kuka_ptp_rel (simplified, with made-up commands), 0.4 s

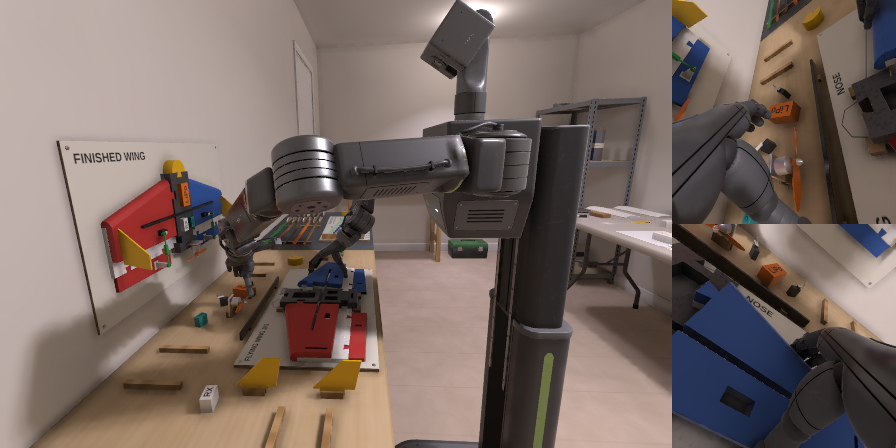R joints 81 59 -124 134 12 -67 111, 399 -190 37, 3 9 -100, 99 -11 2, 81, tips 12 -17 99, 17 96 100, 3 94 103, -10 94 100, -24 88 86. L joints 91 24 -117 78 112 -29 -23, 577 21 89, 0 0 -100, -42 91 0, 81, tips 13 31 89, 17 -110 90, 3 -110 91, -11 -111 89, -26 -104 71. Torso joints 784. Base. Camera 286 770 426, 8 -97 -23, -100 -8 -3

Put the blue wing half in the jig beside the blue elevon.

R: PTP_REL {A1 0.61, A2 -0.53, A3 -1.09, A4 -0.67, A5 -0.27, A6 0.58, A7 0.76}
R: SET_thumb({thumb_x 0.4, thumb_y -5.6, thumb_z -2.8})
R: SET_index({index_x 0.1, index_y 5.9, index_z -4.2})
R: SET_middle({middle_x 0.0, middle_y 5.7, middle_z -3.9})
R: SET_ring({ring_x 0.0, ring_y 6.2, ring_z -3.9})
R: SET_little({little_x 0.2, little_y 3.8, little_z -3.0})
L: PTP_REL {A1 -0.21, A2 -0.08, A3 0.00, A4 -0.18, A5 -0.01, A6 0.09, A7 -0.13}
SET_torso({t1 1.6})
